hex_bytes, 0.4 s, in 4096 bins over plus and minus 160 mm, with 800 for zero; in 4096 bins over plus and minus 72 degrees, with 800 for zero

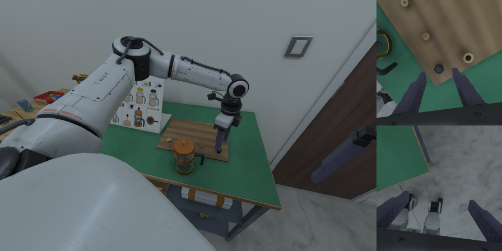R 331 257 90, 0 100 0, 74 0 -67, 128. L 146 416 375, -1 100 0, 60 1 80, 57. Base. Head 42 40. Camera 492, 0 64 77, 100 0 0

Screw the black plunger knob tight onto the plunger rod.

8008008008008008000007FA8088A98028057EEA81800800800800800
